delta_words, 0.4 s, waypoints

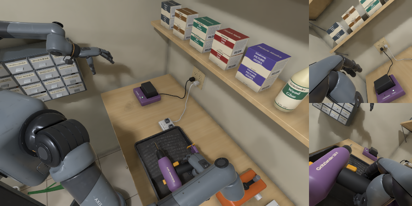R 151 715 303, -24 95 19, -38 -27 88, 7, tips 17 35 122, 25 61 124, 6 56 122, -13 57 119. L -267 468 732, 28 94 19, -79 34 -51, 94, tips 17 9 123, 29 -101 125, 6 -102 125, -18 -102 121. Camera 1712, 1 71 70, 100 -1 0

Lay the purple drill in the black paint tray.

R left 1 up 4 away 2 tipnear 1 tipleft 1 close 7t505519494i499483494m500499499r500499499 L left 1 away 1 tipaway 0t500500500i499500500m500500500r500500500
